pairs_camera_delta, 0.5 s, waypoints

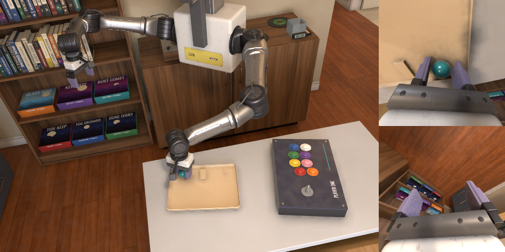R -470 -209 1465, 10 76 65, -43 62 -66, 94. L -28 187 1332, 10 74 66, -91 -20 36, 47. Base. Camera 1860, -10 -74 -66

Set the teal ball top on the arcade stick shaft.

L: position x=+0 y=+0 z=+0 grip=-24 | base forward=+0 left=+0 turn_left=+0.0
